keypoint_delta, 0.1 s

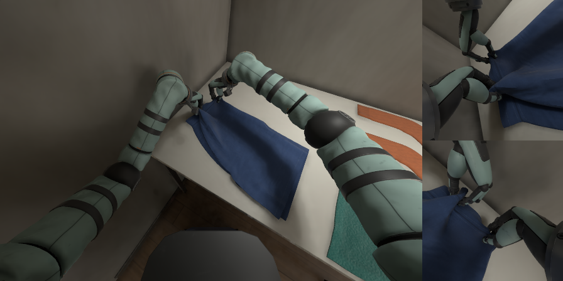R 19 420 480, 0 100 1, -76 -1 65, 4, tips 13 27 105, 18 43 106, 3 43 107. L -57 430 417, 0 100 0, -47 0 -88, 3, tips 13 -31 106, 19 -47 106, 4 -47 106. Base. Head 0 42. Camera 1233, 0 84 54, 100 0 0

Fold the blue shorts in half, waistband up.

R503494499497500502504500496t504535483i497480489m502486492 L503488498502500504498500496t503465481i497521489m500511494 B500500500
